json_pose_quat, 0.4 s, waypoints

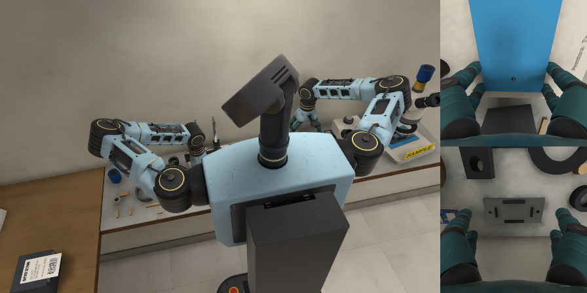R 500 -288 907, 1 0 -100, 0 100 0, 112, tips 18 -66 131, 19 66 131, -19 66 131, -19 -65 131. L 396 165 887, 2 -2 -100, -100 -2 -2, 86, tips 19 51 131, 19 -51 132, -19 -51 131, -19 50 132. Base. Camera -397 161 1875, 68 -7 -73, -18 -98 -8
{"right": {"position": [0.500, -0.288, 0.907], "rotation": [0.003, -0.001, 1.000, 0.001], "gripper": 0.112, "thumb": [0.018, -0.066, 0.131], "index": [0.019, 0.066, 0.131], "middle": [-0.019, 0.066, 0.131], "ring": [-0.019, -0.065, 0.131]}, "left": {"position": [0.396, 0.165, 0.887], "rotation": [0.002, 0.713, -0.701, 0.014], "gripper": 0.086, "thumb": [0.019, 0.051, 0.131], "index": [0.019, -0.051, 0.132], "middle": [-0.019, -0.051, 0.131], "ring": [-0.019, 0.050, 0.132]}, "base": [0.000, 0.000, 0.000]}

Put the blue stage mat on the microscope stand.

{"right": {"rotation": [-0.003, 0.002, 1.000, -0.001]}, "left": {"position": [0.396, 0.165, 0.886], "rotation": [0.003, 0.712, -0.702, 0.016], "gripper": 0.100, "thumb": [0.019, 0.058, 0.131], "index": [0.019, -0.058, 0.131], "middle": [-0.019, -0.059, 0.131], "ring": [-0.019, 0.059, 0.132]}}
